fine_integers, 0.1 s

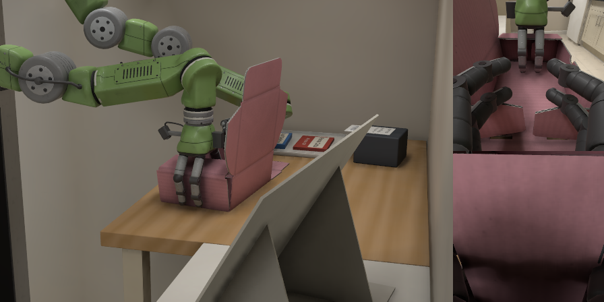R 549 -89 20, 0 0 -100, 6 100 0, 63, tips 18 -40 147, 18 39 148, -18 41 147, -18 -39 146. L 565 102 93, -6 -99 -13, -100 6 -1, 37, tips 19 26 146, 18 -26 147, -18 -26 147, -18 29 146. Base. Camera 1074 -1336 464, -34 91 -25, 94 35 0
54918,-8933,2000,943,31382,70,6327,1811,-4011,14657,1842,3915,14753,-1842,4086,14673,-1842,-3904,14613,56532,10182,9312,12492,-13436,11157,3651,1856,2621,14636,1842,-2630,14652,-1842,-2635,14679,-1842,2883,14631,0,0,0

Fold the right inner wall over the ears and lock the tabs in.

54977,-8514,2739,919,31384,38,7213,1814,-4495,14658,1842,4488,14703,-1842,4458,14675,-1842,-4430,14621,56275,10135,8662,12501,-13335,11061,3700,1855,2637,14637,1842,-2666,14660,-1842,-3333,14788,-1842,3191,14669,-1,0,0
